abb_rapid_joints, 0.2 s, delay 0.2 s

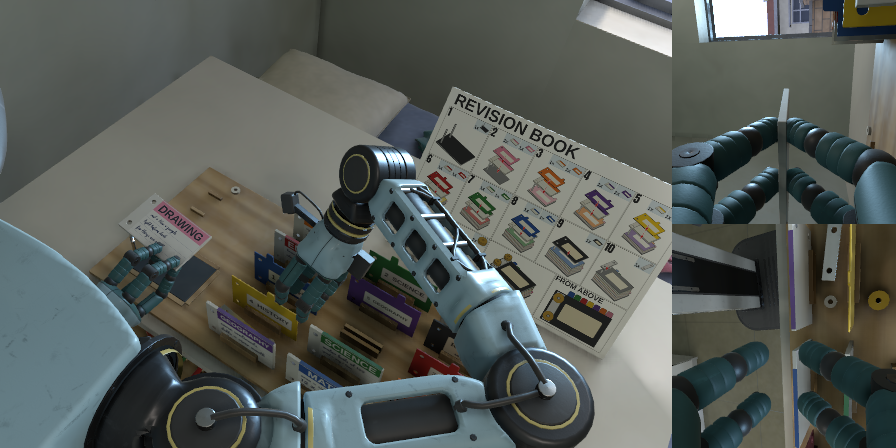R joints 91 60 -89 117 115 -92 66, 345 -174 186, -35 21 -91, 92 -10 -38, 17, tips 19 -17 131, 19 17 131, -19 17 131, -19 -17 131. L joints 30 36 -111 120 -82 -96 99, 337 55 120, 97 -17 19, 19 1 -98, 0, tips 19 6 130, 19 -8 131, -19 -8 131, -19 7 131. Torso joints 672. Base. Camera -67 -373 897, 60 24 -77, 47 -88 9
T_ROB_R: MoveAbsJ [90.8,60.0,-89.5,117.0,115.0,-91.6,66.0], vmax, fine, tool0;
T_ROB_R: g_MoveTo 17.1;
T_ROB_R: Set_thumb [18.6,-16.6,130.6];
T_ROB_R: Set_index [18.6,16.7,130.9];
T_ROB_R: Set_middle [-18.6,16.6,131.0];
T_ROB_R: Set_ring [-18.6,-16.6,130.7];
T_ROB_L: MoveAbsJ [30.4,36.4,-110.5,120.4,-82.3,-95.7,98.8], vmax, fine, tool0;
T_ROB_L: g_MoveTo 0.0;
T_ROB_L: Set_thumb [18.6,6.4,129.8];
T_ROB_L: Set_index [18.6,-8.0,130.9];
T_ROB_L: Set_middle [-18.6,-7.5,130.9];
T_ROB_L: Set_ring [-18.6,6.9,130.9];
Set_torso [671.6];
Set_base [0.0,0.0,0.0];

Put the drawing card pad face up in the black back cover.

T_ROB_R: MoveAbsJ [89.5,84.5,-89.5,131.0,100.1,-92.5,52.7], vmax, fine, tool0;
T_ROB_R: g_MoveTo 17.5;
T_ROB_R: Set_thumb [18.6,-15.9,130.5];
T_ROB_R: Set_index [18.6,16.9,131.1];
T_ROB_R: Set_ring [-18.6,-16.5,130.8];
T_ROB_L: MoveAbsJ [27.0,35.2,-105.5,121.4,-71.5,-96.2,98.6], vmax, fine, tool0;
T_ROB_L: Set_thumb [18.6,-14.5,116.9];
T_ROB_L: Set_index [18.6,26.8,106.2];
T_ROB_L: Set_middle [-18.6,27.4,105.4];
T_ROB_L: Set_ring [-18.6,-27.3,106.2];
Set_base [-0.1,0.0,0.0];
